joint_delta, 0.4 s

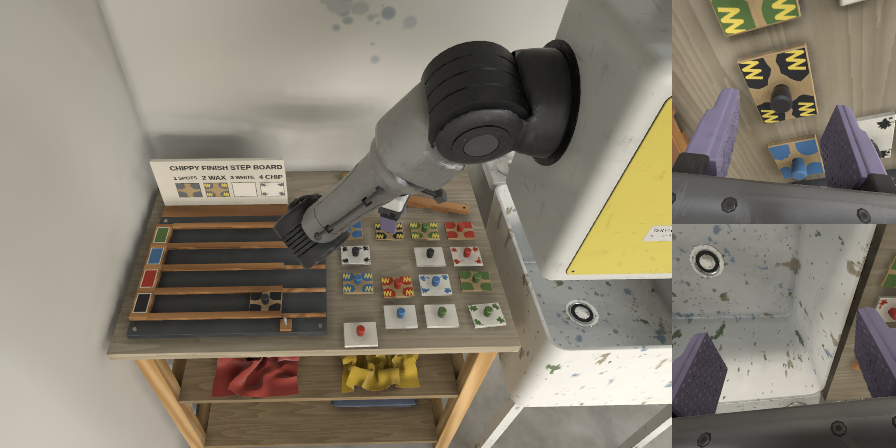R joints -18 23 -20 140 23 -109 22, 222 -185 1028, -2 13 -99, -24 96 13, 94. L joints 14 33 -44 94 33 -82 104, 397 233 881, 0 0 -100, -91 42 0, 60. Torso joints 581. Base. Camera -408 394 1743, 67 -2 -74, -2 -100 0

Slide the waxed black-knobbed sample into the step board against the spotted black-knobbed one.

R500500500500501500500500 L501493499478497515491472 B500500500
